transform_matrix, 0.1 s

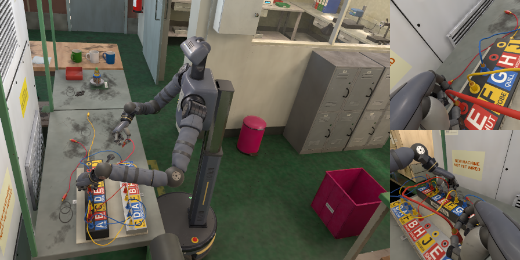R 407 168 156, -31 57 -76, 79 60 13, 2, tips 17 34 106, 19 57 108, 7 45 63, -10 43 56, -22 42 51. L 546 420 83, -6 -17 -98, -94 35 0, 7, tips 18 -31 106, 18 -63 108, 6 -43 74, -10 -40 66, -21 -39 60. Base. Camera 300 1572 1237, -15 -82 -55, -99 9 14
right matrix: -0.527 0.792 -0.309 0.407 0.564 0.598 0.570 0.168 0.636 0.126 -0.761 0.156; gripper: 0.002; thumb: 0.017 0.034 0.106; index: 0.019 0.057 0.108; middle: 0.007 0.045 0.063; ring: -0.010 0.043 0.056; little: -0.022 0.042 0.051
left matrix: -0.343 -0.937 -0.062 0.546 -0.922 0.348 -0.167 0.420 0.178 0.000 -0.984 0.083; gripper: 0.007; thumb: 0.018 -0.031 0.106; index: 0.018 -0.063 0.108; middle: 0.006 -0.043 0.074; ring: -0.010 -0.040 0.066; little: -0.021 -0.039 0.060
base: 0.000 0.000 0.000

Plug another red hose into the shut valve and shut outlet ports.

right matrix: -0.526 0.792 -0.309 0.407 0.564 0.597 0.570 0.168 0.636 0.126 -0.761 0.156; gripper: 0.000; thumb: 0.018 0.043 0.102; index: 0.021 0.046 0.101
left matrix: -0.344 -0.937 -0.062 0.547 -0.922 0.349 -0.170 0.420 0.181 -0.001 -0.984 0.082; thumb: 0.017 -0.031 0.106; index: 0.017 -0.063 0.108; middle: 0.006 -0.044 0.074; ring: -0.010 -0.041 0.065; little: -0.021 -0.039 0.059
